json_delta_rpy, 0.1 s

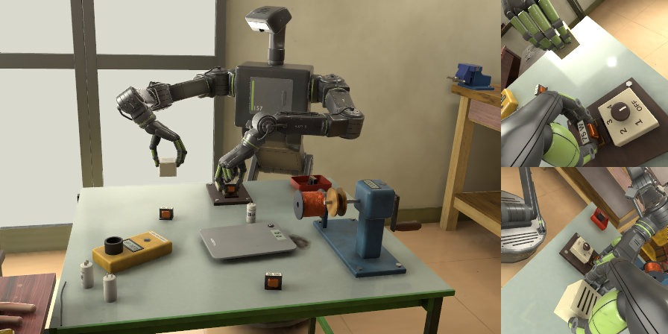R 572 -240 111, 9 5 -99, -45 89 0, 44, tips 15 18 124, 21 78 125, 4 77 125, -12 77 122, -28 74 109. L 535 -41 44, -2 5 -100, -45 89 5, 24, tips 15 -28 123, 26 -67 125, 5 -68 125, -10 -43 56, -22 -42 51. Base. Camera 2018 309 607, -93 -18 -31, -21 98 4

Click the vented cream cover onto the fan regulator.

{"right": {"position": {"x": -0.3, "y": 0.1, "z": 0.3}, "grip": 0.31}, "left": {"position": {"x": 0.6, "y": -1.0, "z": -0.8}, "grip": 0.11, "thumb": {"thumb_x": -2.0, "thumb_y": 21.9, "thumb_z": 7.0}, "index": {"index_x": 3.0, "index_y": -9.1, "index_z": 3.0}, "middle": {"middle_x": 0.0, "middle_y": -10.1, "middle_z": 4.0}}}
